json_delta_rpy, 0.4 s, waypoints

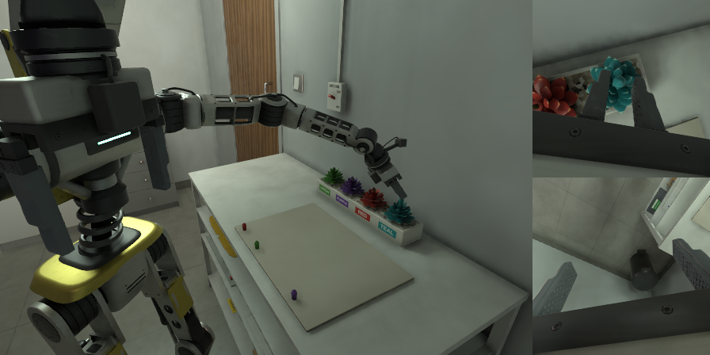R 349 -203 450, 0 0 -100, 0 100 0, 110. L 645 510 156, 55 21 -81, 36 -93 0, 26. Base. Camera 583 -373 583, -37 83 -41, 92 38 -5

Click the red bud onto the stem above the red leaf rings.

{"right": {"position": {"x": -0.3, "y": 0.1, "z": 0.0}}, "left": {"position": {"x": -139.5, "y": -41.4, "z": -17.0}, "rotation": {"roll": -0.7, "pitch": 0.6, "yaw": 27.9}}, "base": {"forward": 0.1, "left": -0.1, "turn_left": 0.0}}
